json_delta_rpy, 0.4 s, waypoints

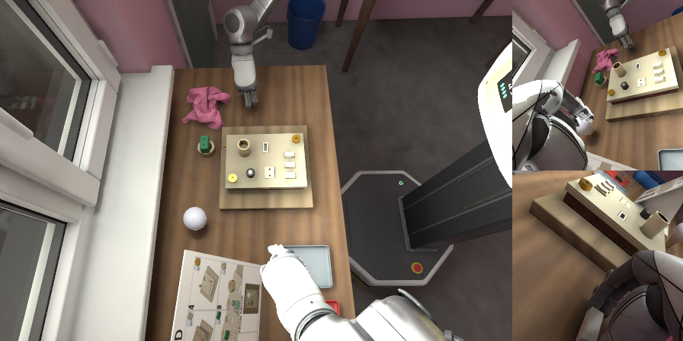R 618 -313 29, 0 -1 -100, -6 100 -1, 35, tips 14 25 134, 26 76 136, 7 76 135, -11 47 60. L 532 268 288, 0 0 -100, -50 86 0, 74, tips 9 10 133, 16 -112 134, 6 -47 80, -11 -43 71. Base. Camera 578 290 871, 2 -37 -93, -100 0 -3

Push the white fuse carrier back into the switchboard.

{"right": {"position": {"x": 0.0, "y": 10.0, "z": 40.0}, "grip": 0.19, "thumb": {"thumb_x": 0.0, "thumb_y": 17.0, "thumb_z": -4.0}, "index": {"index_x": -1.4, "index_y": -8.7, "index_z": -2.7}, "middle": {"middle_x": -0.3, "middle_y": -8.8, "middle_z": -2.5}, "ring": {"ring_x": 0.0, "ring_y": 0.1, "ring_z": 0.0}}, "left": {"position": {"x": -0.1, "y": 0.4, "z": 0.0}, "rotation": {"roll": -0.1, "pitch": 0.0, "yaw": 0.3}, "thumb": {"thumb_x": 0.1, "thumb_y": -0.5, "thumb_z": 0.4}, "index": {"index_x": -0.3, "index_y": 0.0, "index_z": 0.0}, "middle": {"middle_x": -0.2, "middle_y": 0.6, "middle_z": -0.1}, "ring": {"ring_x": 0.0, "ring_y": -0.4, "ring_z": -0.3}}, "base": {"forward": 0.0, "left": 0.1, "turn_left": 0.0}}
